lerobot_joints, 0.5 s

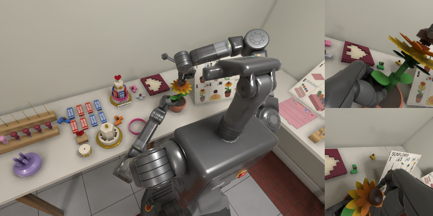R joints 123 25 -117 109 -94 96 -47, 465 -164 242, 0 0 -100, 56 -83 0, 29, tips 15 16 124, 15 77 125, 6 44 74, -10 40 66, -21 39 60. L joints 26 13 -51 99 17 -32 83, 465 -141 79, 4 -90 -42, -100 -3 -3, 1, tips 19 -35 123, 18 -59 124, 7 -43 73, -10 -41 65, -21 -40 59. Torso joints 301. Base. Camera -138 312 886, 55 -34 -76, -43 -90 8
{"right_j1.pos": 123.4, "right_j2.pos": 24.7, "right_j3.pos": -116.6, "right_j4.pos": 108.8, "right_j5.pos": -94.3, "right_j6.pos": 95.8, "right_j7.pos": -47.4, "right_grip.pos": 31, "right_thumb_x.pos": 14.8, "right_thumb_y.pos": 16.1, "right_thumb_z.pos": 124.2, "right_index_x.pos": 15.2, "right_index_y.pos": 77.3, "right_index_z.pos": 125.2, "right_middle_x.pos": 5.9, "right_middle_y.pos": 43.6, "right_middle_z.pos": 73.9, "right_ring_x.pos": -9.8, "right_ring_y.pos": 39.9, "right_ring_z.pos": 66.3, "right_little_x.pos": -21.5, "right_little_y.pos": 38.7, "right_little_z.pos": 59.8, "left_j1.pos": 25.6, "left_j2.pos": 12.9, "left_j3.pos": -50.6, "left_j4.pos": 99.5, "left_j5.pos": 16.9, "left_j6.pos": -32.3, "left_j7.pos": 83.1, "left_grip.pos": 2, "left_thumb_x.pos": 19.4, "left_thumb_y.pos": -34.8, "left_thumb_z.pos": 123.3, "left_index_x.pos": 17.7, "left_index_y.pos": -59.2, "left_index_z.pos": 124.1, "left_middle_x.pos": 6.6, "left_middle_y.pos": -43.4, "left_middle_z.pos": 72.7, "left_ring_x.pos": -9.6, "left_ring_y.pos": -40.7, "left_ring_z.pos": 65.0, "left_little_x.pos": -21.4, "left_little_y.pos": -39.6, "left_little_z.pos": 58.8, "t1.pos": 300.6, "forward.pos": 0.0, "left.pos": 0.0, "turn_left.pos": 0.0}

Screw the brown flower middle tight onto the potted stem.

{"right_j1.pos": 124.2, "right_j2.pos": 45.9, "right_j3.pos": -116.3, "right_j4.pos": 121.4, "right_j5.pos": -109.0, "right_j6.pos": 63.2, "right_j7.pos": -106.2, "right_grip.pos": 31, "right_thumb_x.pos": 14.4, "right_thumb_y.pos": 16.5, "right_thumb_z.pos": 124.2, "right_index_x.pos": 15.2, "right_index_y.pos": 77.4, "right_index_z.pos": 125.2, "right_middle_x.pos": 5.7, "right_middle_y.pos": 43.7, "right_middle_z.pos": 73.6, "right_ring_x.pos": -9.8, "right_ring_y.pos": 40.0, "right_ring_z.pos": 66.3, "right_little_x.pos": -21.2, "right_little_y.pos": 38.6, "right_little_z.pos": 59.8, "left_j1.pos": 25.3, "left_j2.pos": 12.8, "left_j3.pos": -51.3, "left_j4.pos": 98.0, "left_j5.pos": 16.9, "left_j6.pos": -33.0, "left_j7.pos": 82.8, "left_grip.pos": 7, "left_thumb_x.pos": 15.4, "left_thumb_y.pos": -31.6, "left_thumb_z.pos": 123.9, "left_index_x.pos": 15.0, "left_index_y.pos": -62.9, "left_index_z.pos": 125.2, "left_middle_x.pos": 6.6, "left_middle_y.pos": -43.4, "left_middle_z.pos": 72.7, "left_ring_x.pos": -9.6, "left_ring_y.pos": -40.7, "left_ring_z.pos": 65.1, "left_little_x.pos": -21.0, "left_little_y.pos": -39.3, "left_little_z.pos": 58.3, "t1.pos": 300.6, "forward.pos": -0.1, "left.pos": 0.0, "turn_left.pos": 0.0}
